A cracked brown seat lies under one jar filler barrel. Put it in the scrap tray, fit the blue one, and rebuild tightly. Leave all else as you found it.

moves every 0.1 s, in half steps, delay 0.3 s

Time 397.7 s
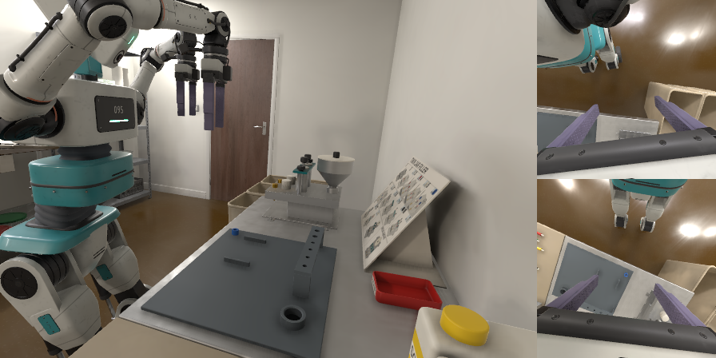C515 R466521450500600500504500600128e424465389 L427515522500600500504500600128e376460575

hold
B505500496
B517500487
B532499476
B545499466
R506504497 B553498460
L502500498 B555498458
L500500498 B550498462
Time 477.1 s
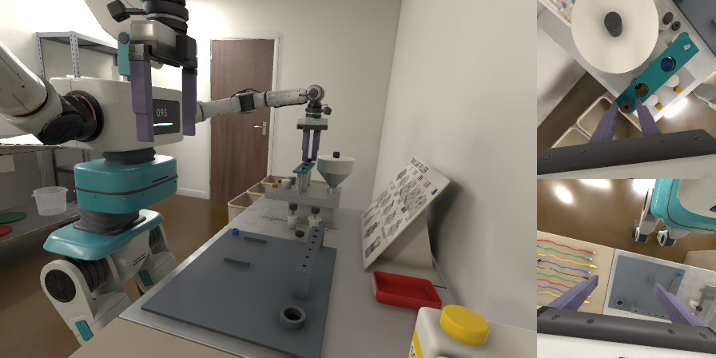C515 R458521375500600500524500597128e404478329 L550554531500600500407500462040e481499557

L500500500500616500500
L500500502500614500500
L500500500500614500500
L500500500500614500500
L500500500500606500500e500496500
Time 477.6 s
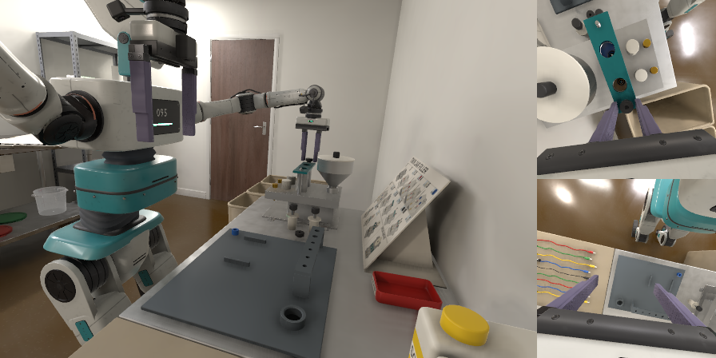C515 R458521375500600500524500597128e404478329 L550554532500600500424500566040e481500558

L500500500500566500500
L500500500500524500500
hold
hold
L500500500500498500460
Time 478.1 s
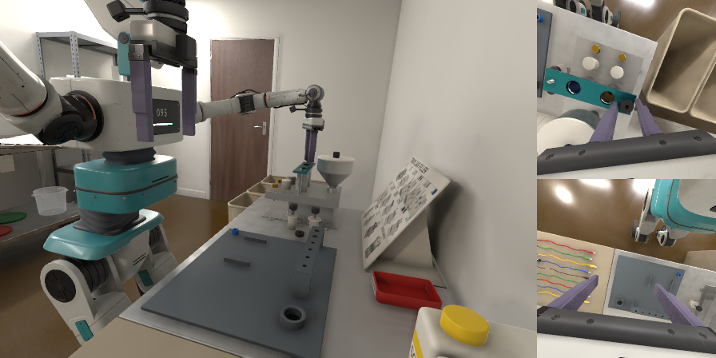C515 R458521375500600500524500597128e404477329 L550554531500600500488500599040e481500558

L500500500500496500500
L500500500500492500500
L500500500500482500500
L500500500500444500500
L500500500500404500500
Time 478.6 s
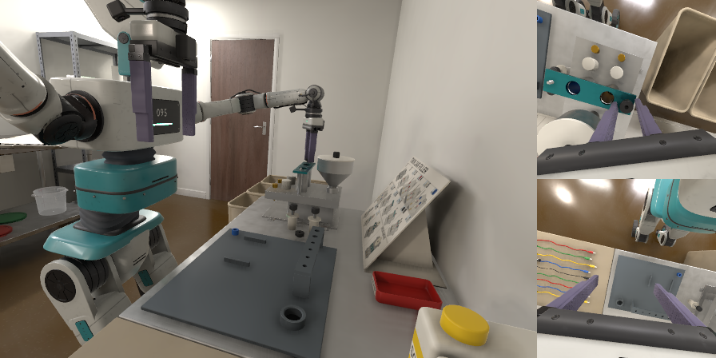C515 R458521375500600500524500597128e404478329 L550554532500600500485500599029e481500558

L500500500500388500500
L500500500500386500500
L500500500500386500500e500492498
L500500500500384500500
L500500500500384500500
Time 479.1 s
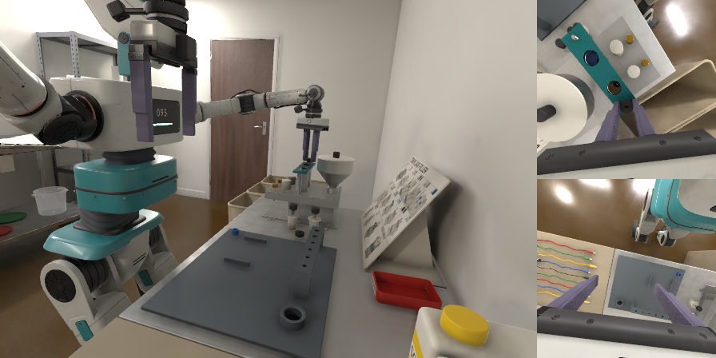C515 R458521375500600500524500597128e404477329 L550554531500600500417500555028e481500558

L500500500500386500500
L500500500500386500500
L500500500500384500500
L500500500500384500500e498492500
L500500500500386500500
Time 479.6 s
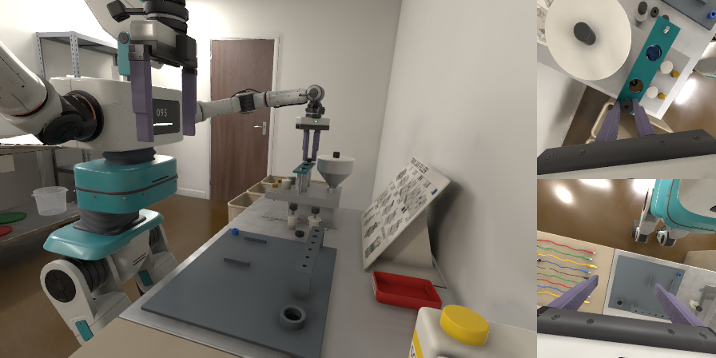C515 R458521375500600500524500597128e404477329 L550554531500600500413500451028e481499557

L500500500500386500500
L500500500500384500500
L500500500500384500500
L498500500500386500500e498492500
L500500500500386500500
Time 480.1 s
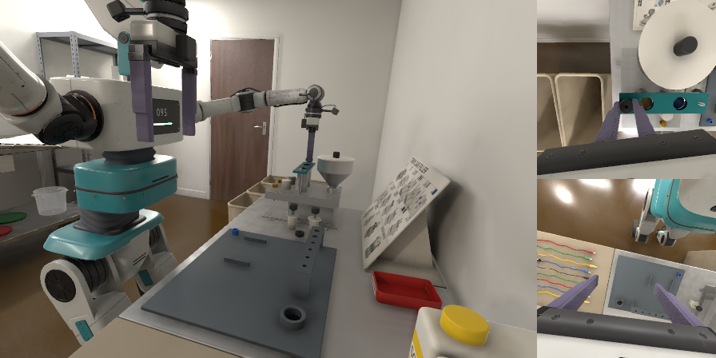C515 R458521375500600500524500597128e404477329 L550554532500600499505499400028e480498557

L500500500502386500500
L500500498500384500500
L500500498500384500500
L500500498500386500500
L500500498500386500500e498490498
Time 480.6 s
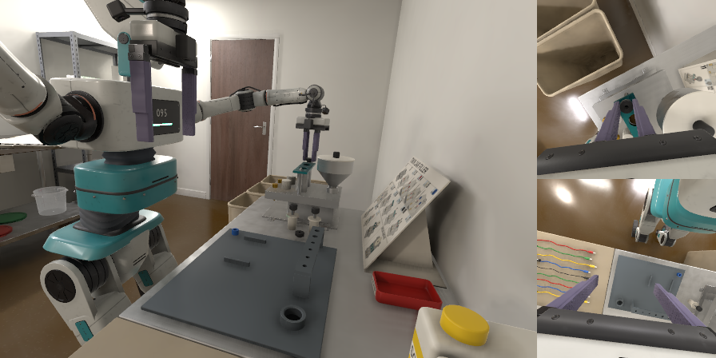C515 R458521375500600500524500597128e404478329 L550554532500600500591499459028e480497557

L500500498500384500500
L500500498500392500500
L500500500500434500500
L500500500500478500500
hold
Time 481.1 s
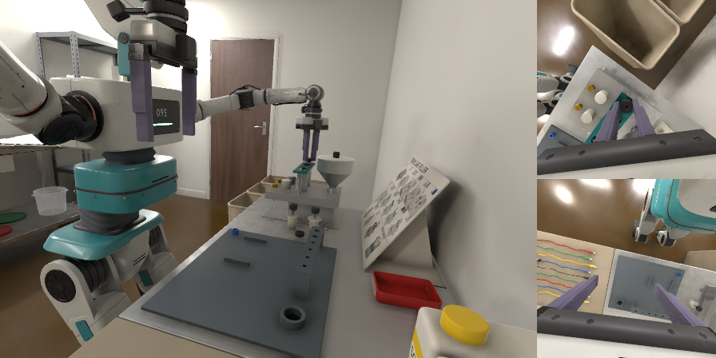C515 R458521375500600500524500597128e404478329 L550554532500600500580500561028e480495557

hold
L500500498500502500511
hold
L500500498500508500500
L500500498500520500500
L500500500500556500500
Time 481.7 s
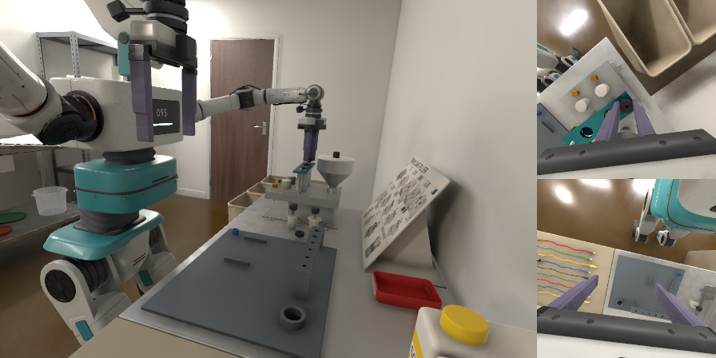C515 R458521375500600500524500597128e404478329 L550554532500600500574500568028e480495557

L500500500500594500500
L500500498500612500500
L500500500500614500500e500500500
L500500500500616500500
L502498500500616500500
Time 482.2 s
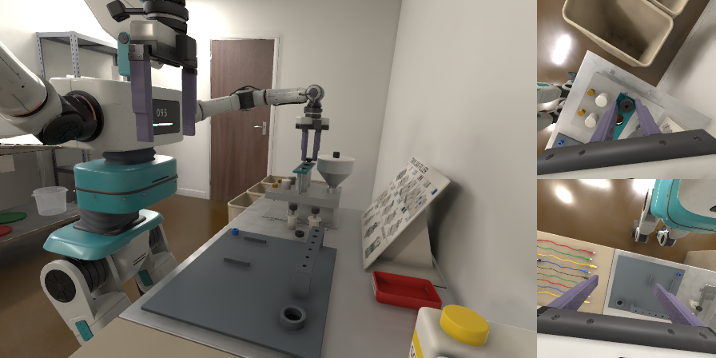C515 R458521375500600500524500597128e404478329 L550554531500600500599500511039e480496557

L500500502500614500500
L500500500500614500500
L500500500500614500500
L500500500500616500500e500498500
L500502500500616500500
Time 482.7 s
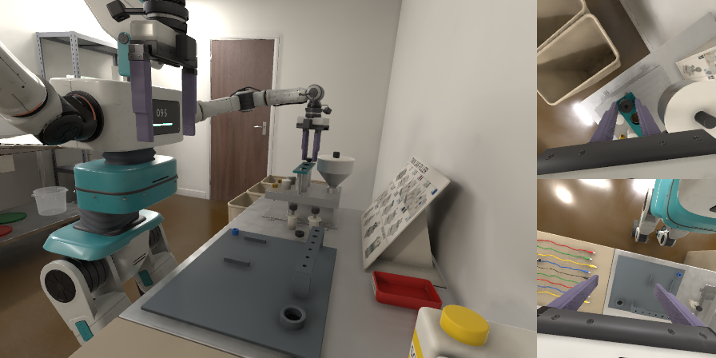C515 R458521375500600500524500597128e404478329 L550554531500600500555500416039e480497557

L500500500500614500500
L500500500500614500500
L500500500500614500500
L500500500500614500500
L500500500500616502500
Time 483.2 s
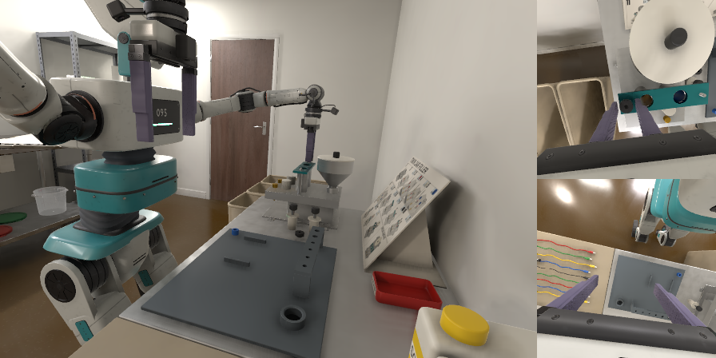C515 R458521375500600500524500597128e404478329 L550554531500600500450500413039e480498557

L500500500500616502500e498496498
L500500500500614500500
L500500500500614500500
L500500500500616500500
L500500500500616500500
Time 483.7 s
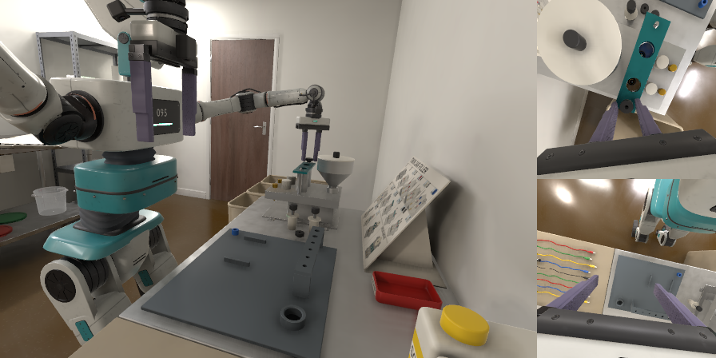C515 R458521375500600500524500597128e404478329 L550554531500600500400500505039e481499557

L500500500500614500500
L500500502500614500500
L500500500500606500500
L500500500502566500500
L500500500
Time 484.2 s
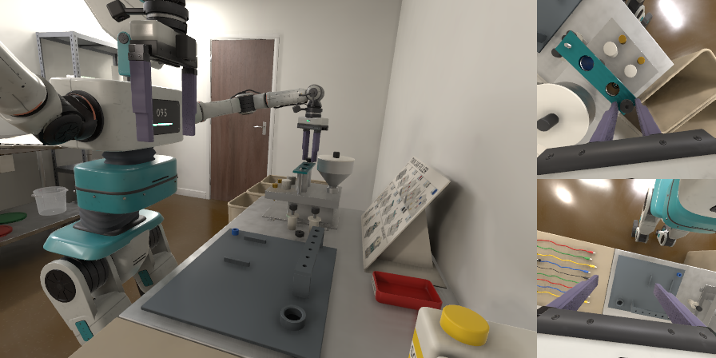C515 R458521375500600500524500597128e404478329 L550554531500600500459500591039e481500558

L500500500500504500500
hold
hold
L500500500500498500460
L500500500500496500500
